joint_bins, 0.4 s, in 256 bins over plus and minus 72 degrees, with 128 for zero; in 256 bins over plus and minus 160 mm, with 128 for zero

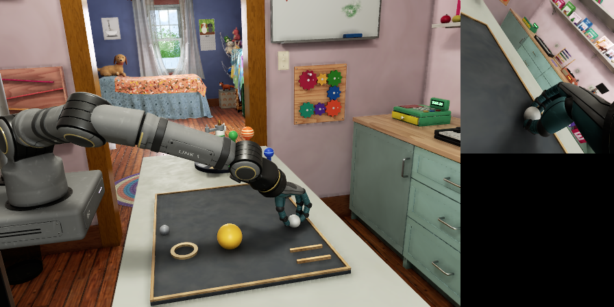R joints 51 73 53 62 -23 29 -44, 656 -162 29, 13 5 -99, 93 33 14, 22, tips 13 21 104, 18 56 106, 3 55 105. Torso joints 557. Base. Camera 406 -877 421, 14 95 -29, 99 -16 -5

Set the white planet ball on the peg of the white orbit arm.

121 106 120 150 130 119 151 23 128 128 128 128 128 128 128 128 128 128 128 128 128
